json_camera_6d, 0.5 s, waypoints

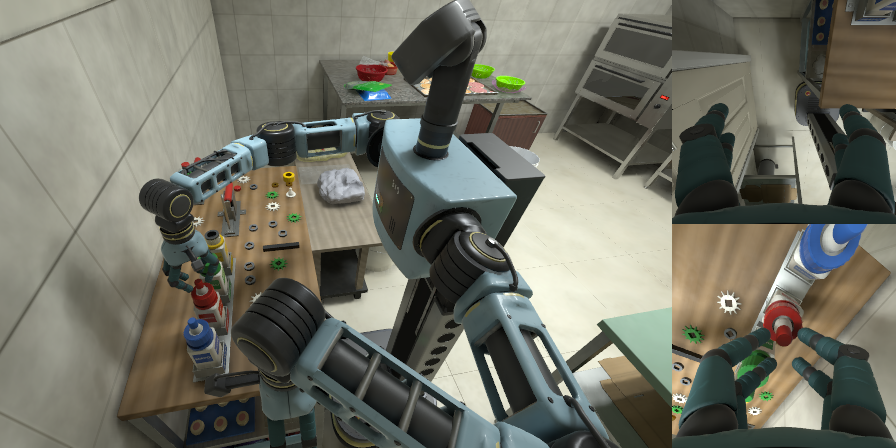R -324 123 707, -6 75 65, -76 39 -52, 28, tips 19 -22 131, 19 22 131, -19 17 130, -19 -16 130. L -63 260 439, -4 75 67, -18 -66 73, 112, tips 19 66 131, 19 -66 131, -19 -66 131, -19 66 131. Base. Camera 1628, 5 -75 -66
{"right": {"position": [-0.324, 0.123, 0.707], "rotation": [0.650, 0.529, -0.546, -0.757, 0.389, -0.524], "gripper": 0.028, "thumb": [0.019, -0.022, 0.131], "index": [0.019, 0.022, 0.131], "middle": [-0.019, 0.017, 0.130], "ring": [-0.019, -0.016, 0.130]}, "left": {"position": [-0.063, 0.260, 0.439], "rotation": [-0.982, 0.091, -0.166, -0.184, -0.660, 0.728], "gripper": 0.112, "thumb": [0.019, 0.066, 0.131], "index": [0.019, -0.066, 0.131], "middle": [-0.019, -0.066, 0.131], "ring": [-0.019, 0.066, 0.131]}, "base": [0.000, 0.000, 0.000]}

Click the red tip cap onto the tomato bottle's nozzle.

{"right": {"position": [-0.337, 0.111, 0.684], "rotation": [0.656, 0.525, -0.542, -0.752, 0.395, -0.528], "gripper": 0.028, "thumb": [0.019, -0.022, 0.131], "index": [0.019, 0.022, 0.131], "middle": [-0.019, 0.022, 0.131], "ring": [-0.019, -0.021, 0.131]}, "left": {"position": [-0.063, 0.260, 0.439], "rotation": [-0.982, 0.091, -0.166, -0.184, -0.660, 0.728], "gripper": 0.112, "thumb": [0.019, 0.066, 0.131], "index": [0.019, -0.066, 0.131], "middle": [-0.019, -0.066, 0.131], "ring": [-0.019, 0.066, 0.131]}, "base": [0.000, 0.000, 0.000]}
